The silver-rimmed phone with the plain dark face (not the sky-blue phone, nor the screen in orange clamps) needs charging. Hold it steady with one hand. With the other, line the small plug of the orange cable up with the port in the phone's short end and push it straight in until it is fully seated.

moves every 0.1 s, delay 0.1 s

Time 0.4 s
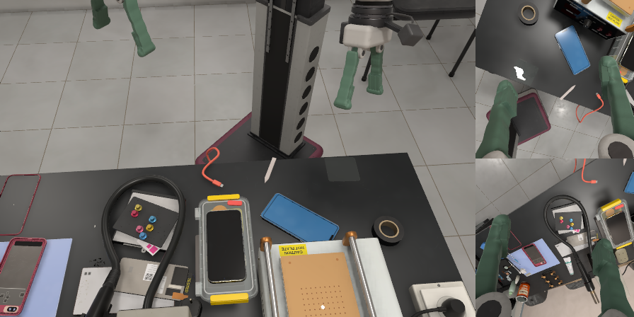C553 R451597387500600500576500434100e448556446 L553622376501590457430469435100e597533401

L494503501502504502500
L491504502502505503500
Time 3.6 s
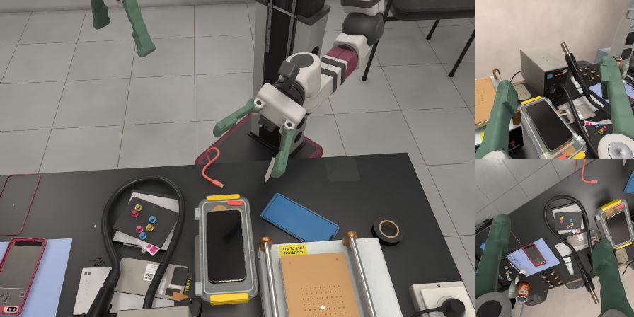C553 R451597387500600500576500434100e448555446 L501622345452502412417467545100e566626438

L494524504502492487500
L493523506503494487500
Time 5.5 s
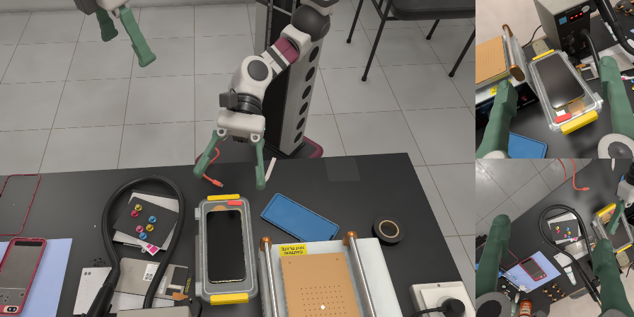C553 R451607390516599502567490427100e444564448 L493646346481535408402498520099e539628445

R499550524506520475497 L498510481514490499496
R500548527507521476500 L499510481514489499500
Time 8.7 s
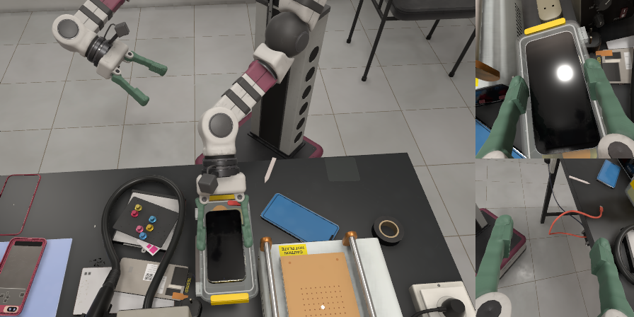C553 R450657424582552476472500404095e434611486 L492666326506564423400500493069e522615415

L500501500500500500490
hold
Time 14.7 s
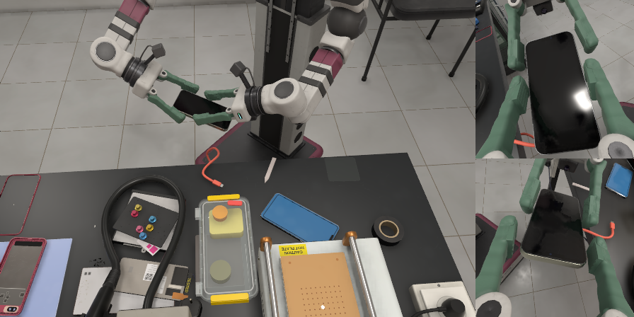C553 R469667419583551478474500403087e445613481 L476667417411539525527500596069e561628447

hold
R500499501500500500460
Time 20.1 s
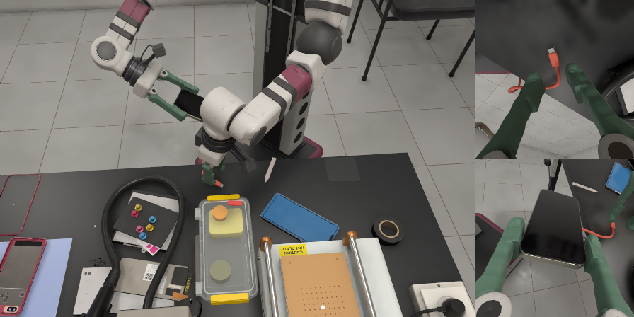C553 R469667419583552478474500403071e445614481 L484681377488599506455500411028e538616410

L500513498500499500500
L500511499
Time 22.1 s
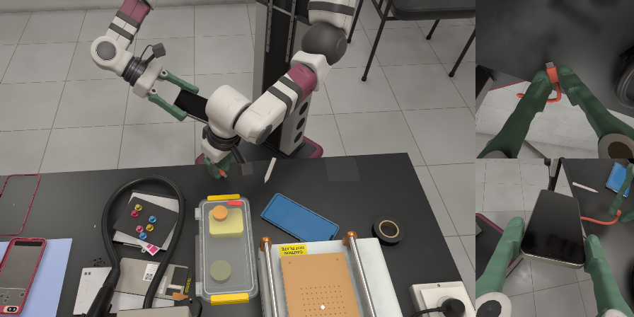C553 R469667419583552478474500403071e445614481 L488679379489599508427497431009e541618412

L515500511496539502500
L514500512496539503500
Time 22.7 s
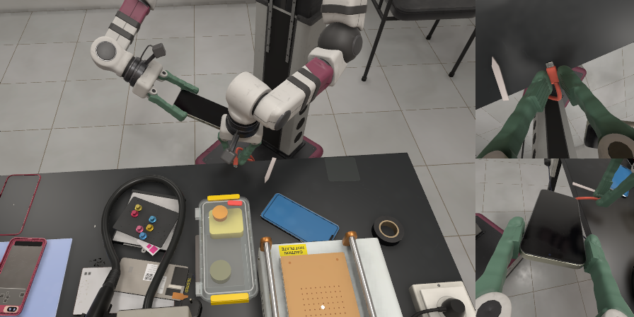C553 R469667419583552478474500403071e445614481 L498679387490599507402489514009e552622420

L510500514492538504500
L509500515492538505500
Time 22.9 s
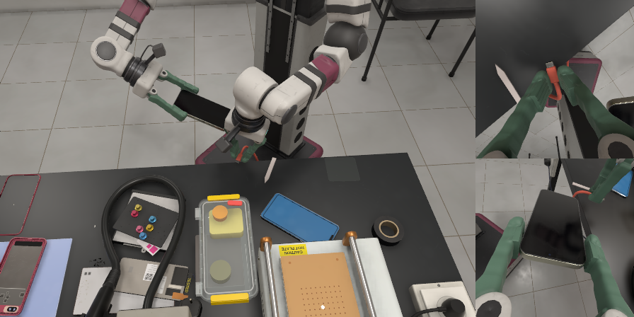C553 R469667419583552478474500403071e445614481 L500679390488599504411487544009e555623423

L509499515492538505500
L509499516492538505500
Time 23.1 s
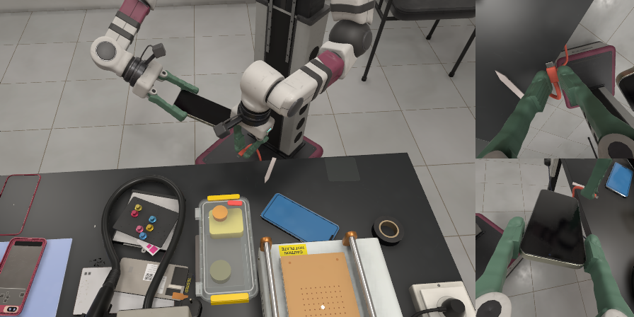C553 R469667419583552478474500403071e445614481 L502679393485599502428488568009e559625427

L508500517493539506500
L508500519494539507500
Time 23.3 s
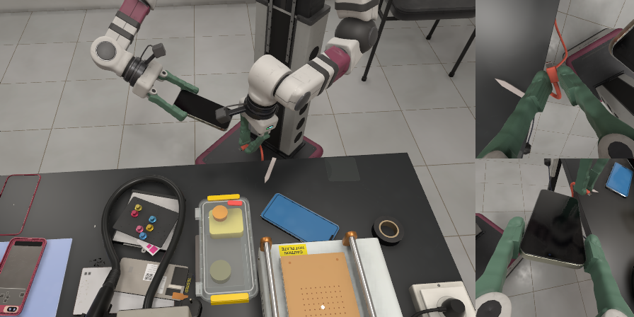C553 R469667419583552478474500403071e445614481 L504679397482598501451490587009e563625432

L508499520494538507500
L508499520495536507500
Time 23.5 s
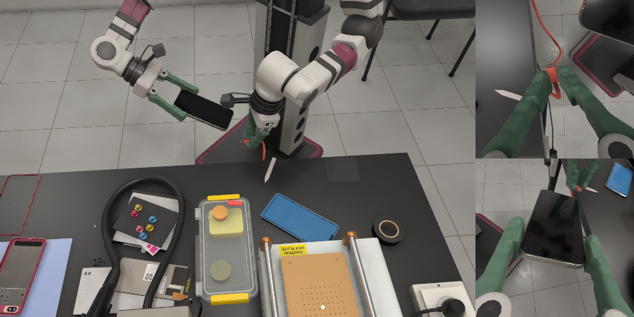C553 R469667419583552478474500403071e445614481 L506679401477597502479493598009e567625435

L503499517497529506500
L496499514498520504500
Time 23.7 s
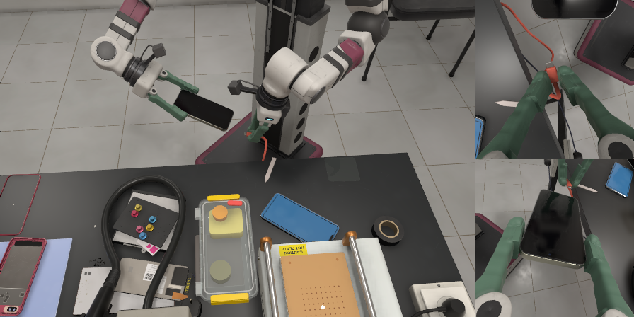C553 R469667419583552478474500403071e445614481 L508678405473596505507497600009e571625438

L488498509498510502500
L485498506499503500500
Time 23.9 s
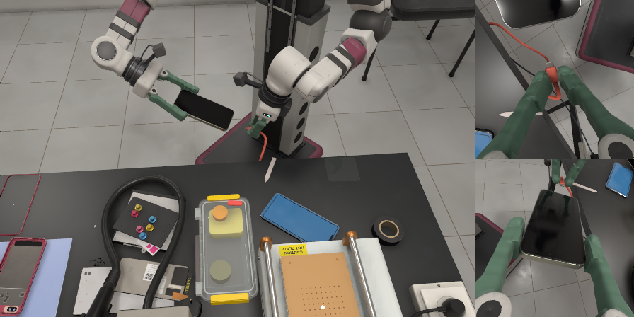C553 R469667419583552478474500403071e445614481 L507678408470595508523499597009e571625440

L490498503
hold
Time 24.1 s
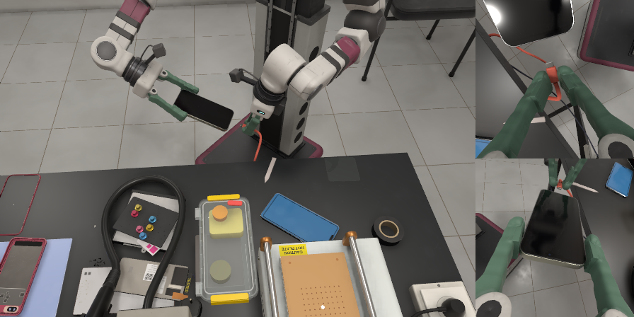C553 R469667419583552478474500403071e445614481 L504678410470595508526500597009e568626442

hold
hold
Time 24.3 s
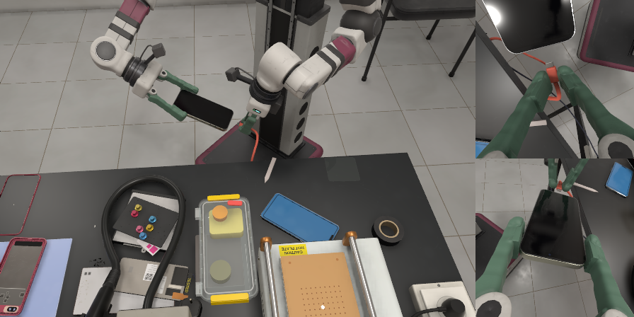C553 R469667419583552478474500403071e445614481 L503677410471595508526500597009e567626442

hold
L497500501
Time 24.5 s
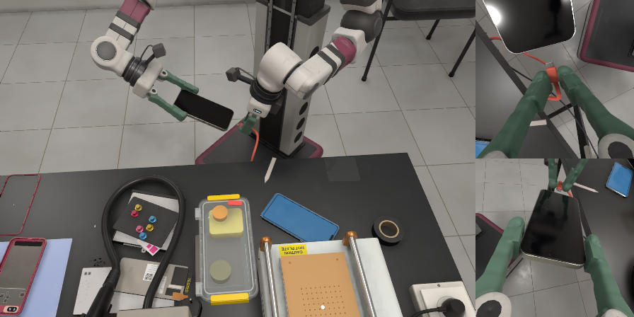C553 R469667419583552478474500403071e445614481 L503677410470595508526500597009e567626442

L494499501501501499500
L493498501501501498500
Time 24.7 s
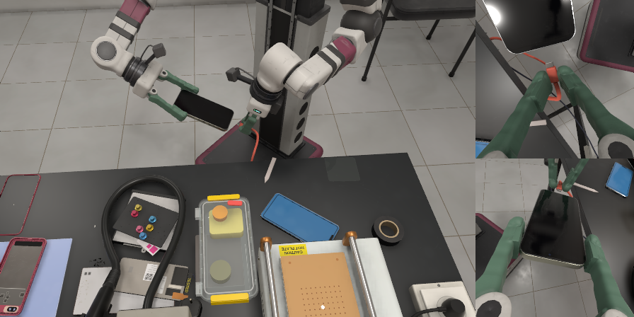C553 R469667419583552478474500403071e445614481 L502677410470595508526500597009e567626442

L493498501
L493498501
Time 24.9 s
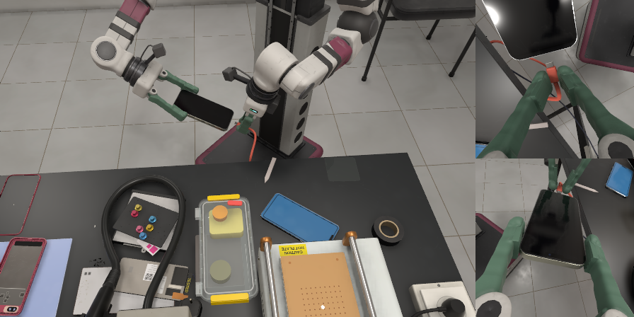C553 R469667419583552478474500403071e445614481 L501677410472596509527499596009e565627441

L494498502
L494498502
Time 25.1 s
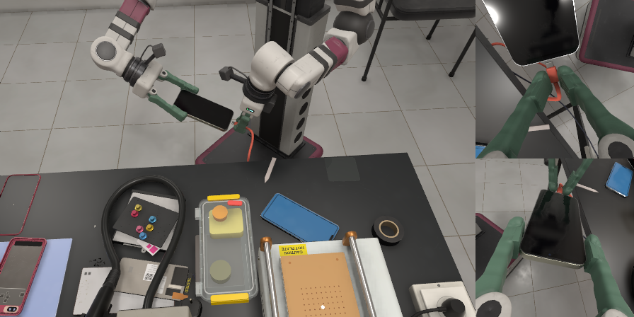C553 R469667419583552478474500403071e445614481 L499677410472596509527499596009e563627441

L494498502
L494498502
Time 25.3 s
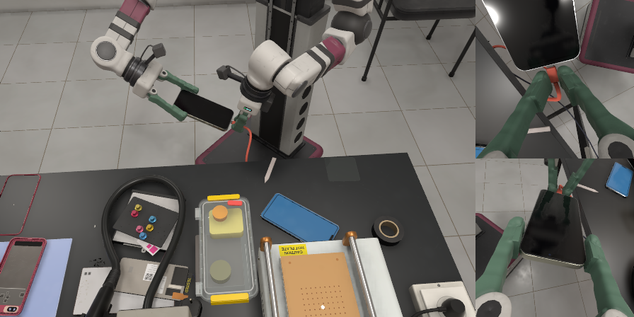C553 R469667419583552478474500403071e445614481 L498676411472596509527499596009e562627442

R501499500500500499500 L492497502
R502500499 L491496502
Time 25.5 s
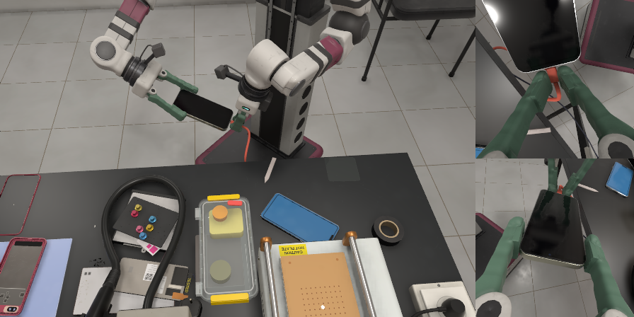C553 R469667419583552478474500403071e445614481 L497676411473596509527499596009e561628442

L490496503
L492496502
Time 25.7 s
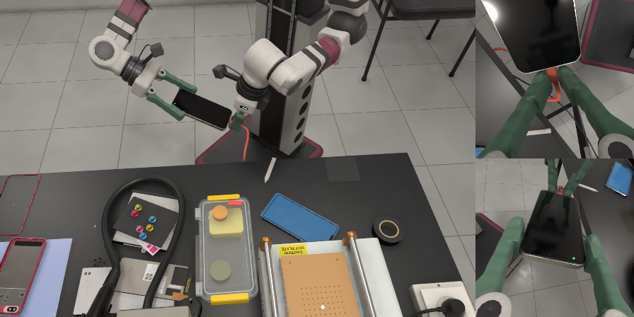C553 R468666419583552478474501403071e444613481 L496676411474596509527498596009e559628442

L493496502501501502500
hold
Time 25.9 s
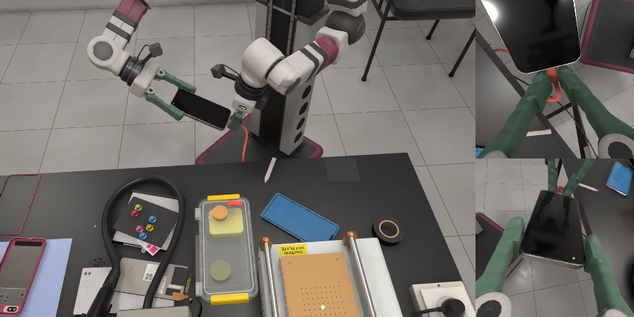C553 R467666419583552478474501403071e444613481 L496676411474596509526498596009e559628442

hold
L497497501
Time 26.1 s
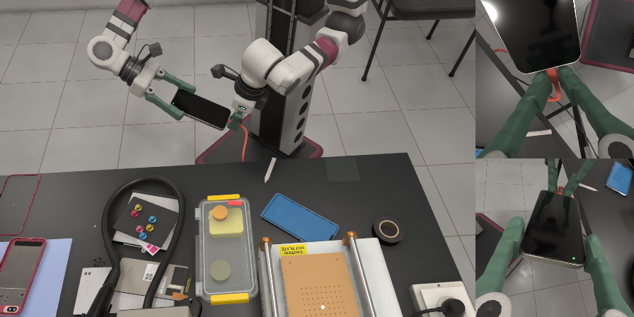C553 R467666419583552478474501403071e444613481 L496676412474596509527498596009e559628442

L500498500
L503500500
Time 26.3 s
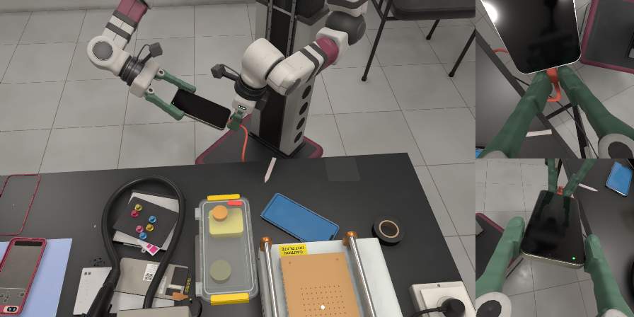C553 R468666419583551478474501403071e444613481 L496676411474596509527498596009e559628442

L504501499
L503500499
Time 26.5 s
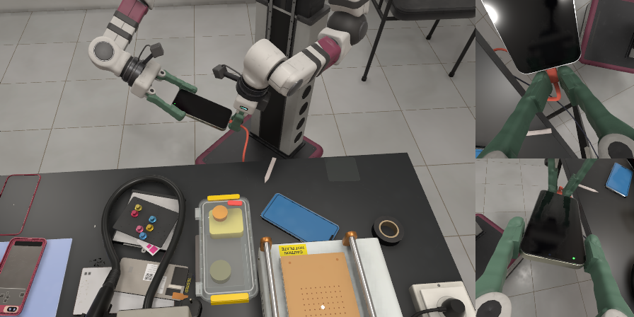C553 R469666419583551478474501403071e444613481 L497676411473596510527498596009e560628442

L503500500
hold
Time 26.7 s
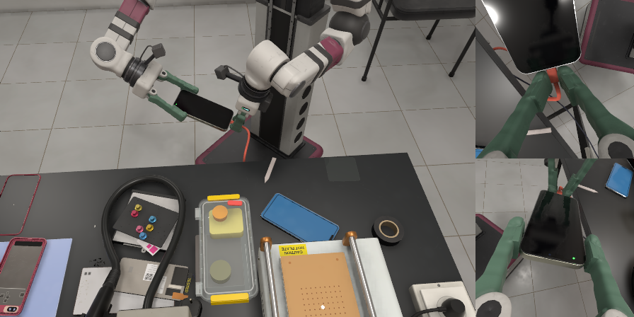C553 R469667419583551478474501403071e445613480 L497676411473596510527498596009e561627441

L501500500
L500500500
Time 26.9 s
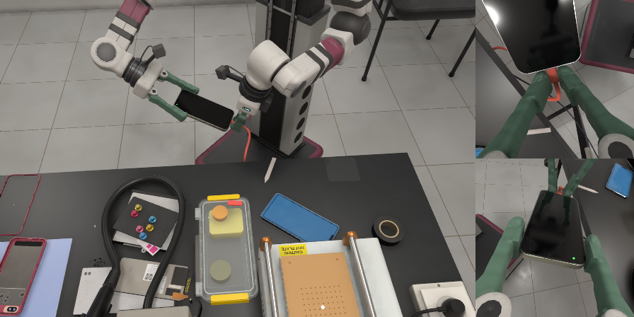C553 R469667419583551478474501403071e445613480 L498676411472596510527498596009e561627441

L499499500
hold
hold
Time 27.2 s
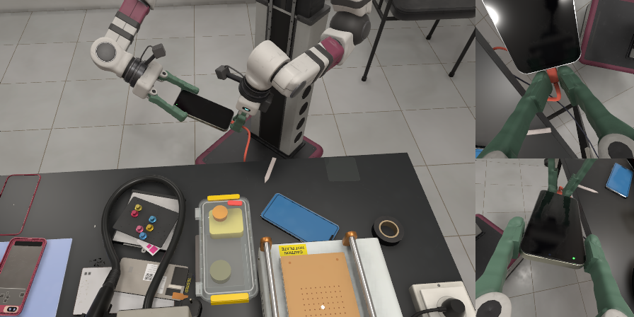C553 R469667419583551478474501403071e445613480 L497676411472596510527498596009e561627441

hold
L500500501500500500516
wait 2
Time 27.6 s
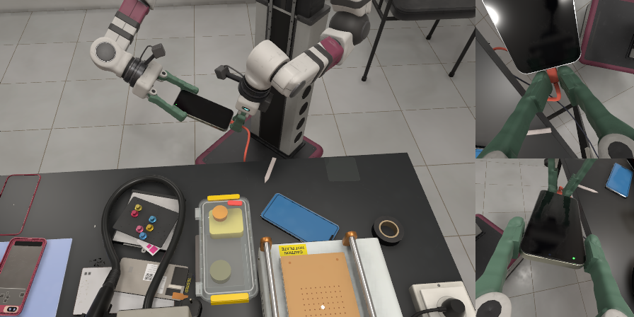C553 R469667419583551478474501403071e445613480 L497676411472596510527498596009e561627441

hold
hold
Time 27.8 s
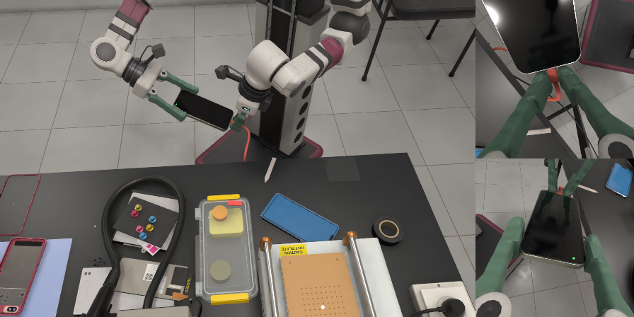C553 R469667419583551478474501403071e445613480 L497676411472596510527498596010e561627441

hold
hold
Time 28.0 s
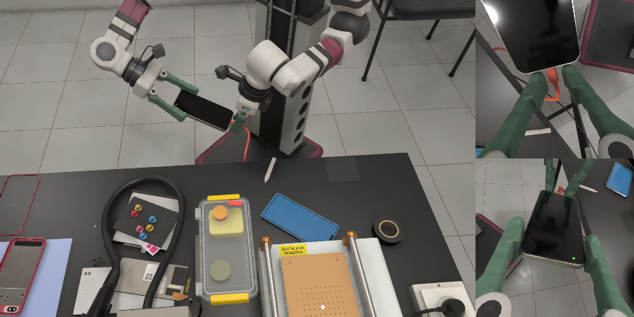C553 R469667419583551478474501403071e445613481 L497676411472596510527498596024e561627441

hold
L501496500500500500524
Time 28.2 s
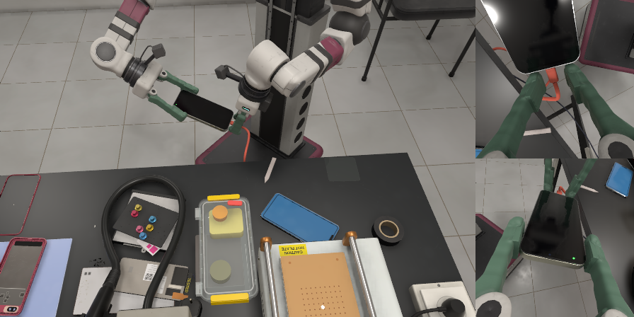C553 R469667419583551478474501403071e445613481 L497676411472596510527498596026e561627441

L504491499
L504488499500500501540
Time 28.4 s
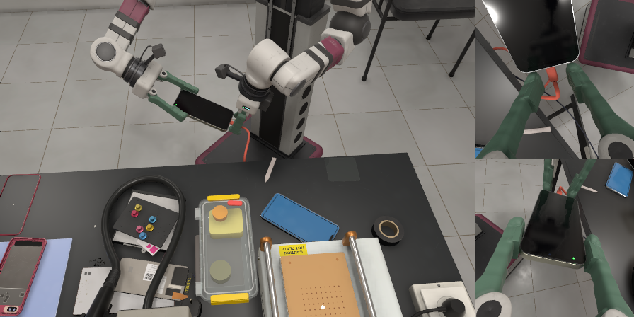C553 R469667419583551478474501403071e445613481 L498675411472596510527498596033e561627441

L501487500501500504533
L495488502502500509528
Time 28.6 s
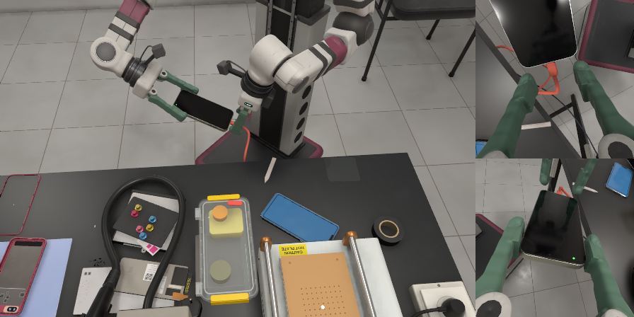C553 R469667419583551478474501403071e445613481 L498672411471595510527498596051e563627440

L488491503504500516500
L484493504506500521514
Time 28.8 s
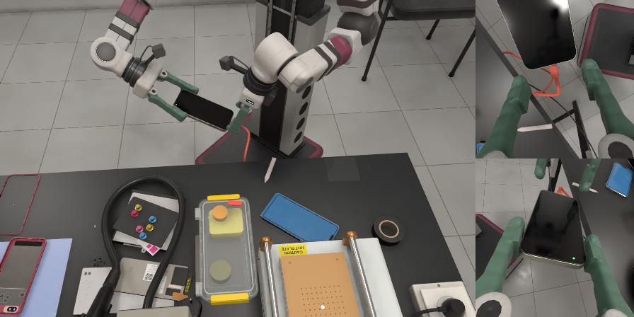C553 R469667419583551478474501403071e445613481 L497670411463592512528499596068e565626439

L483493505506499522500
L482492505506499523504
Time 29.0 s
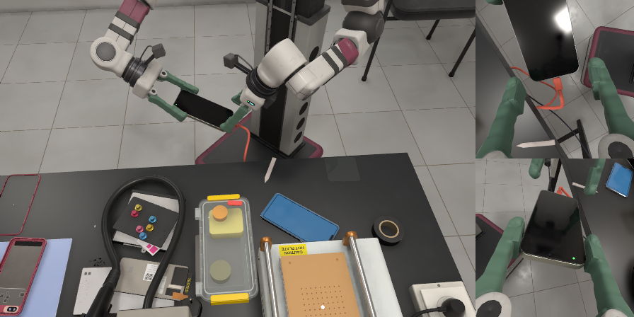C553 R469667419583551478474501403071e445613481 L493668412448584516528498596078e568626440

L481492506506500523500
L481492506506500523504
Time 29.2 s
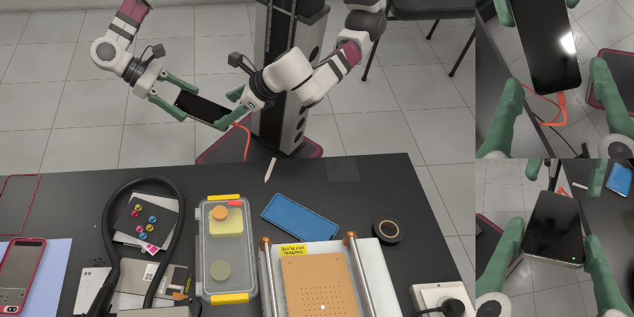C553 R469667419583551478474501403071e445613481 L489666413434573520528498596082e570626441

L482492505506499522500
L484493504505499521500
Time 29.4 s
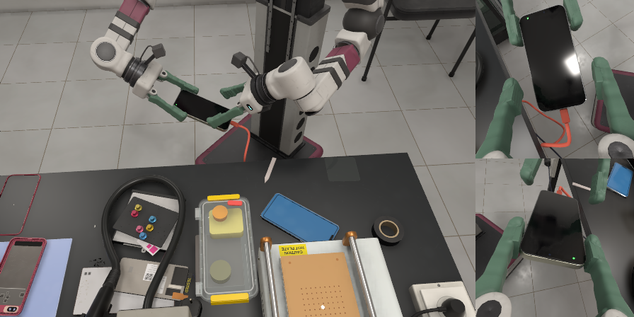C553 R469667419583551478474501403071e445613481 L485665415423559523528499596086e569626444

L487495504504499518500
L489499504503499513500
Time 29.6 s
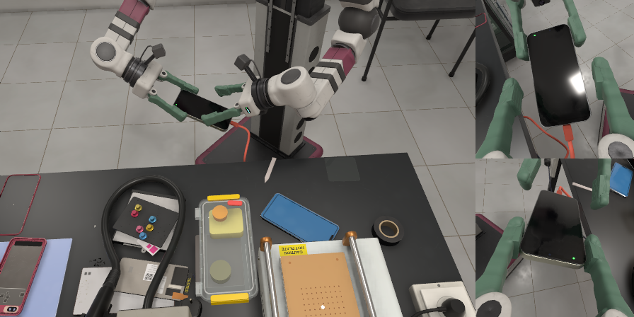C553 R469667419583551478474501403071e445613481 L481663415415546525527499596086e567627446

L490504504
L491507503500500501503
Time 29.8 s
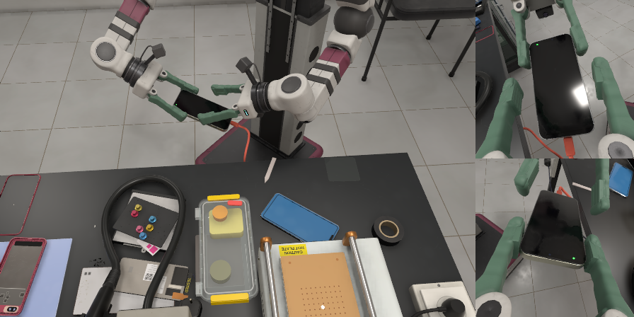C553 R469667419583551478474501403071e445613481 L479664416411538525527499596086e564627447

L492508502
L495506502500500500460
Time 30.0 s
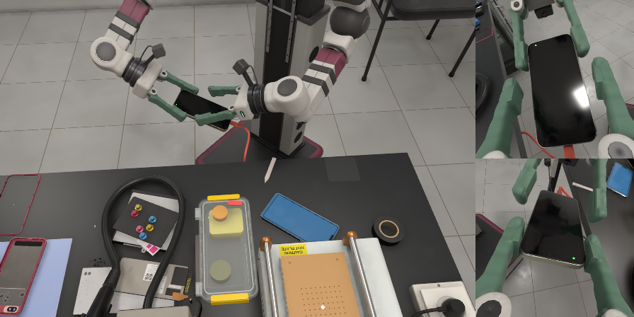C553 R469667419583551478474501403071e445613481 L477665417411538525527499596086e562628448

L498503501500500500460
L500501500500500500460
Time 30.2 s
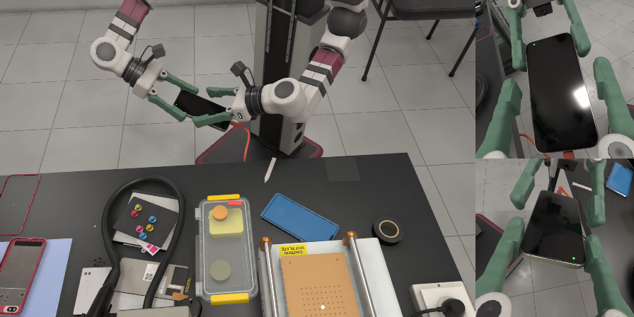C553 R469667419583551478474501403071e445613481 L476667417411538525527499596089e561628448

L500499500500500500460
L500499501500500500460
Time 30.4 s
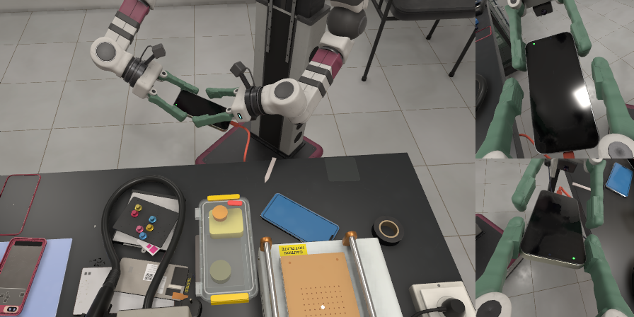C553 R469667419583551478474501403071e445613481 L476667417411538525527499596082e561628447

L500500501500500500460
R500499500 L501500501500500500460
